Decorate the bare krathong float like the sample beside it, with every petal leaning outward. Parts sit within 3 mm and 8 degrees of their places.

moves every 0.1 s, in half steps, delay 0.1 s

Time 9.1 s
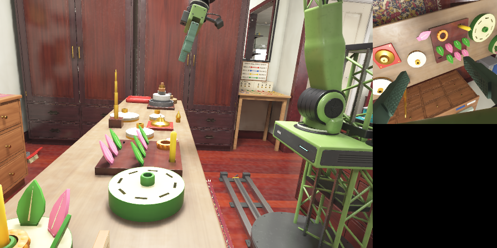C515 R494494451477593472514474404104e598363485

hold
B500497504
B500490515
B500480529
B500470543
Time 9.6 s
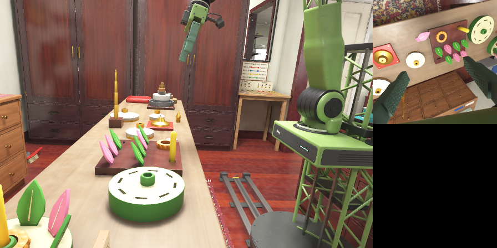C515 R495494449478593471517475405104e598363486

B498461555
B496455564
B494451570
B491449573
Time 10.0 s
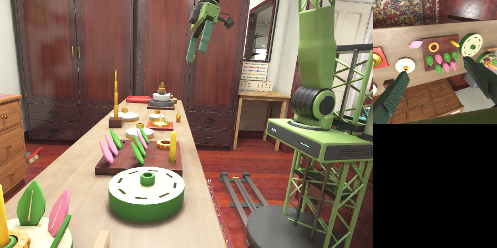C515 R504494440483593468533475409104e599363493

B489450572
B487454568
B486460561
B486468551
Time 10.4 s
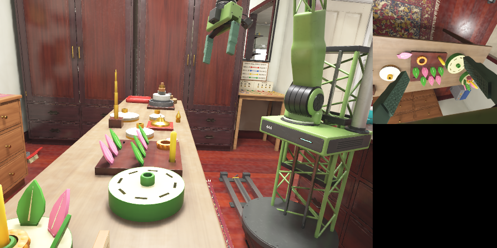C515 R522494432490593465551475418104e603363504

B488476539
B493485526
B497494511
hold
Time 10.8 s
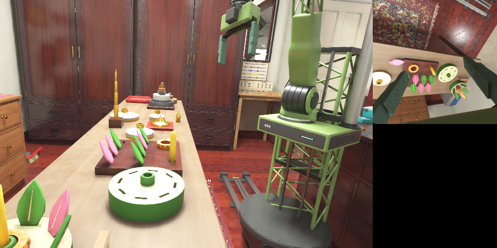C515 R533494429494593464560475424104e606363511

hold
hold
hold
R498502501502490506500
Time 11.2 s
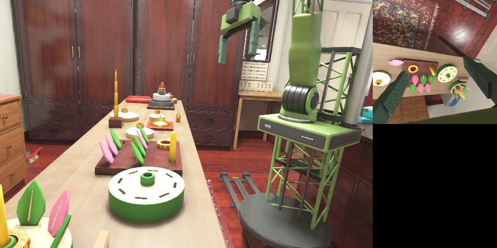C515 R533494429494593464560474424104e606363510

R496502501506480511500
R496504499507474514500
R494508500508470516500
R491510499509468518500
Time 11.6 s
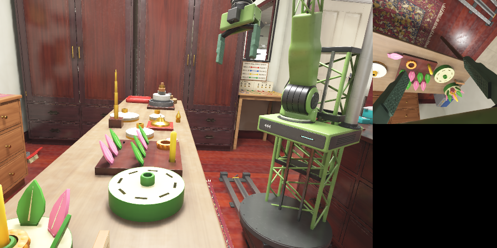C515 R532494429491594467573483433104e606363510

R489512500511468517500
R487514500512468517500
R483518500512468515500
R482520498510468516500
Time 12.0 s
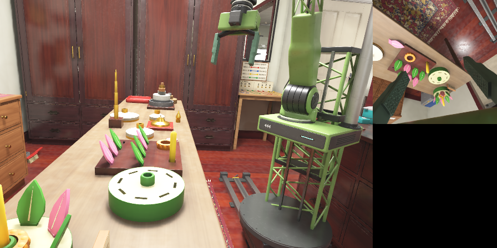C515 R529497429487595472588498453104e605364508

R480522497512468515500
R480524497512468515500
R477526496513466512500
R478528497513466512500
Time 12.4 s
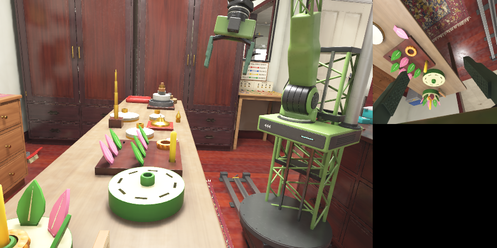C515 R525503428483596476597512477104e600366503

R475530496513468512500
R473532497513468512500
R473532495512466510466
R471536496514466510500
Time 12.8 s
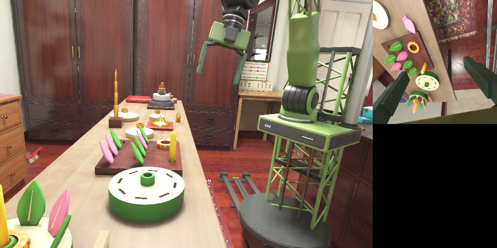C515 R519509428480596481598521503104e595368498

R471534496514466510500
R473536495512466510500
R471538496512466510500
R471538496513466508500
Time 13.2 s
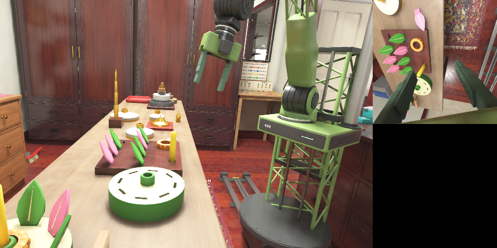C515 R513517426477596485591527531070e587372491

R470538494513468508500
R470538494513466508500
R470538494513466508500
R468538494512466509500
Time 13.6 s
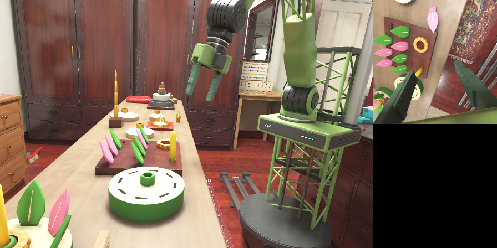C515 R506526425475596488578527556070e580377485

R470536494512466509500
R473538495513466506500
R473538495513464506500
R473536495513464506500
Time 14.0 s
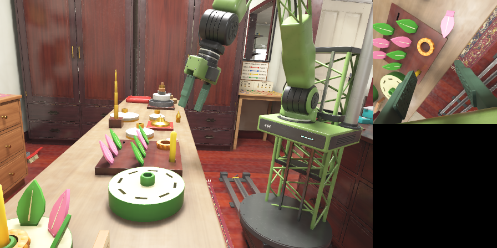C515 R500534424472596490559525577070e572382479

R475534494511466507500
R475534494511466507500
R477532496513464506500
R479532495513464506500
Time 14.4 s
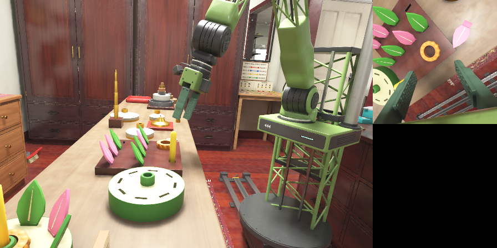C515 R494541423470595491535519592070e565387474

R481530494511466507500
R482528496511466507500
R483528495510464505500
R486524497510464505500
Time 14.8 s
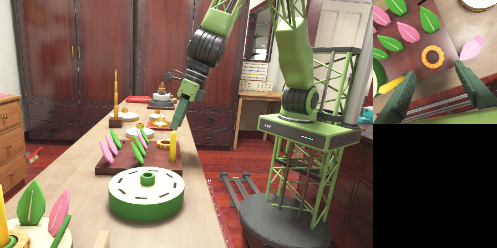C515 R490548421468594491508512599070e560392470

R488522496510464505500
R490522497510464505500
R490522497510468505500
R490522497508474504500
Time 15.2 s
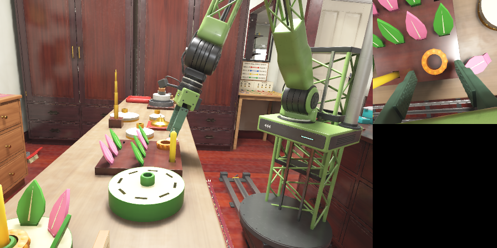C515 R488553421468594490480504598070e556396467

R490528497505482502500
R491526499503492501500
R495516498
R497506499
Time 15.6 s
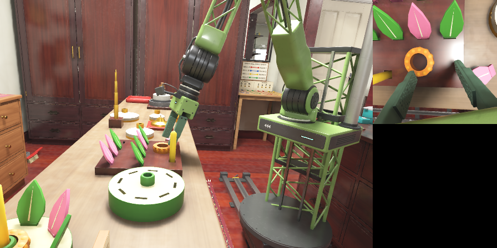C515 R486559420467594490469500595070e552399465

hold
hold
R498488490501498502500
R498476477
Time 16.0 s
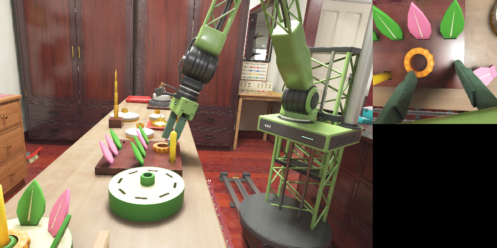C515 R486559420467594489470500595070e551400465

R495484468500498500500
R490502465500498500500
R489514476
R495512491
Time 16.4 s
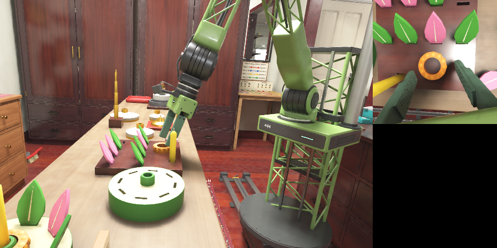C515 R484557413467594489468500595070e553400463

R496508499
hold
R500500500
hold
R500502500
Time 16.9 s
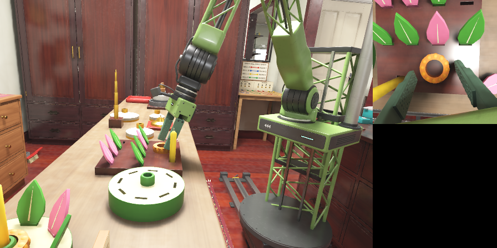C515 R484558413467594489468500595070e551402461

R496512499
R493522498500498500500
R492520496
R497510499
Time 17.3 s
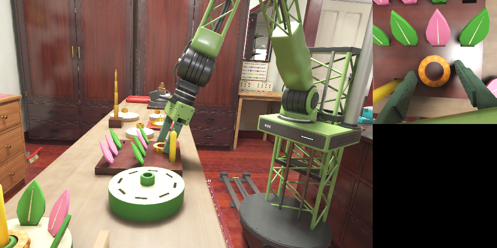C515 R483561412467594489467500594070e550403460

R500504500
R500502500
hold
R500500500500500500481
hold
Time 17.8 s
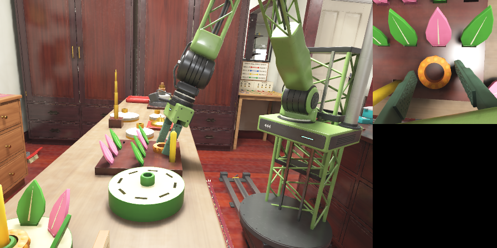C515 R482562412467594489467500594070e549404460

hold
hold
hold
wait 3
R499478498500498500500
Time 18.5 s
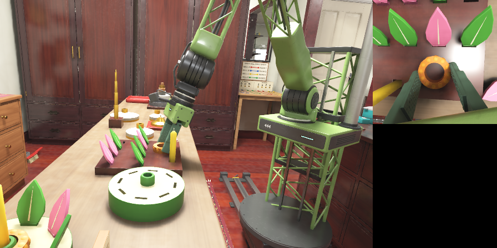C515 R482562412467594489467500594051e549404460

R499454496501496502500
R498426490499490504500
R496412478500484506500
R495408463503478508500
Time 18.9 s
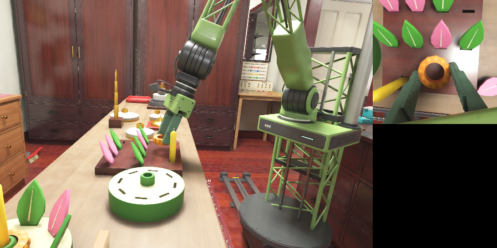C515 R482553411466593487463499593051e554399463

R495418444503472508500
R492438426504466505500
R494458413503464503500
R495484404504464501500
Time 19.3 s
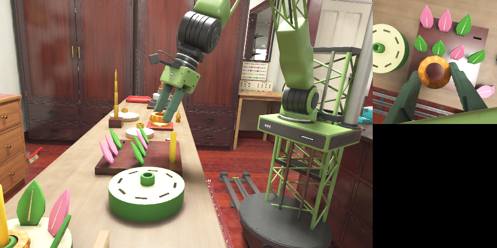C515 R481535400464592482445495584051e561393466

R496500401504464499500
R496514401504464499500
R496526406501464497500
R498536411501462496500
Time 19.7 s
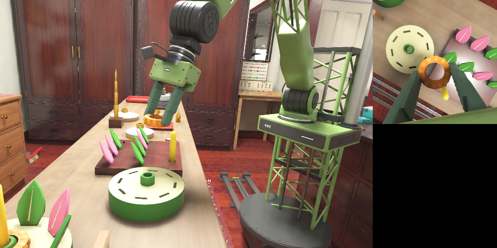C515 R480534378471593476425493566051e559400456

R499542420501462496500
R500544436498464494500
R501544451497466492500
R501542468496474495500
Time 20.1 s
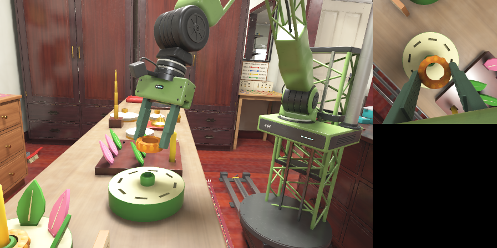C515 R481543361482594470410496542051e553411446

R502540482497482497500
R502526495497490499500
R500518500499496498500
hold
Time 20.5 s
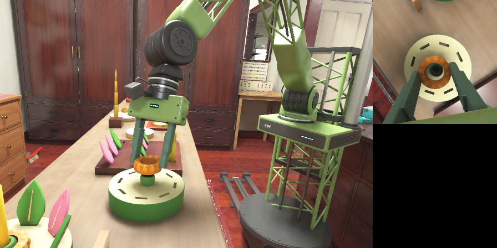C515 R481551356489594466404499529051e548417442

hold
hold
hold
R500508500
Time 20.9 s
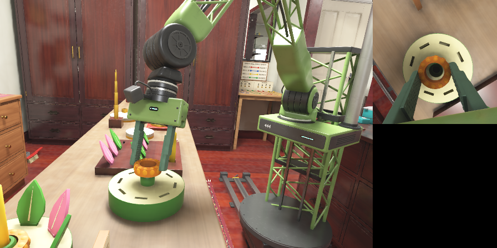C515 R481552356490594466404500528051e548418442

R500516500
R498524501
R500526500
R500524500
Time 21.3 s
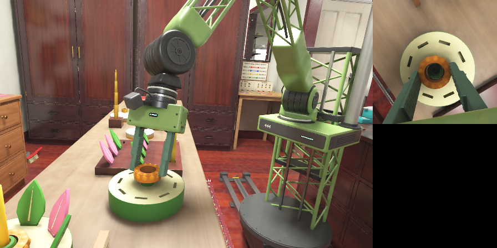C515 R481556356490594466404500528051e547419441

R500518500
hold
R500502500
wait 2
R500500500500500500513
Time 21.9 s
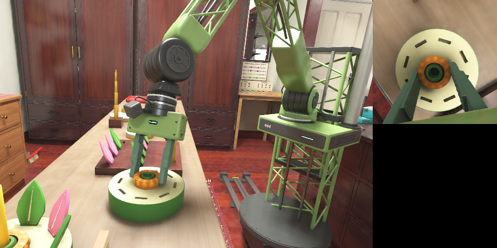C515 R481559356490594466404500528051e546421440

hold
hold
hold
hold
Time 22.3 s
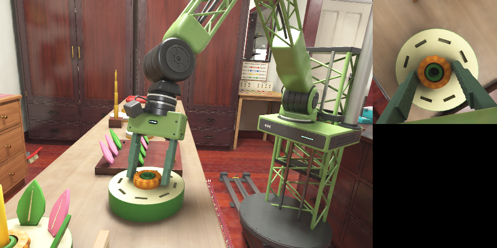C515 R481559357490594466404500528065e546421440

hold
R503480508501498502500
R504456518503494503500
R509432535509486507500
R510426552516480509500
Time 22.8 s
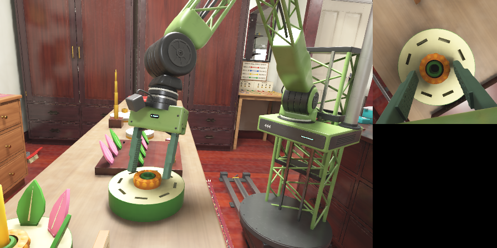C515 R481554358489594467404498526064e547418442

R514428574521478511500
R514444591526478512500
R515464605531480508500
R516478613532482506488
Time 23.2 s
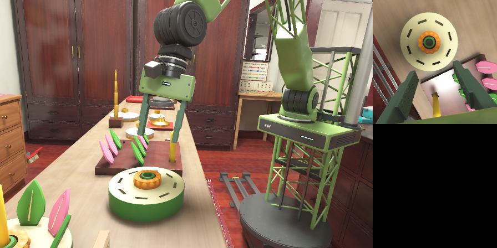C515 R484539374486597479401487510065e555405452

R517494617533482503500
R518506619535484502500
R513518619535484502500
R513526617534484500500
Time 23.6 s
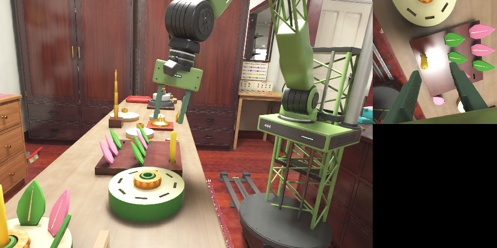C515 R487537399484599500402484493053e559398460

R512534610535486498500
R512544602537486497500
R508550593537484497500
R503554584535482498500
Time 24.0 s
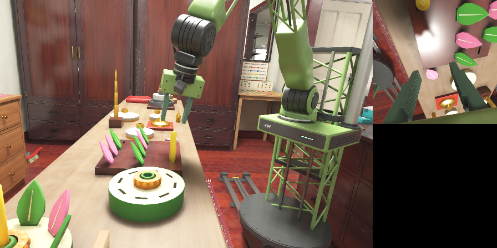C515 R489544422482596523403488477053e557398462

R500560570535482496500
R497564556533482497500
R492562543525486497500
R493552532516490498500
